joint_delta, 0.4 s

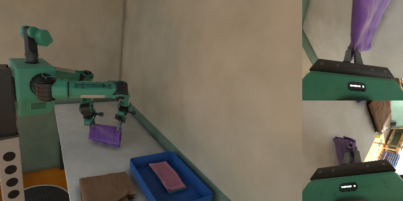R joints 92 22 -125 79 -73 99 100, 545 -244 151, -51 -45 -73, -55 -49 68, 10. L joints 83 -13 -112 99 66 -103 67, 414 -110 156, 43 37 -83, -63 -54 -56, 10. Torso joints 745. Base. Camera -205 -1481 889, 61 73 -32, 79 -61 11

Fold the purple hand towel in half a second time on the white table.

R491491500482501503492496 L495501492491497501498495 B500500500
